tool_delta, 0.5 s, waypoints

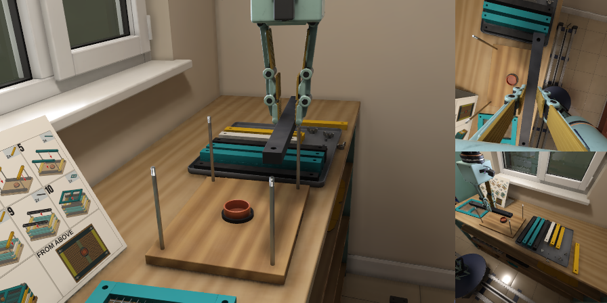R 103 236 796, 0 100 1, 96 0 -26, 29. Base. Camera 492, -2 37 93, 100 5 0

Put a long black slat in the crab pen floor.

R496502520499500503483 B500500500
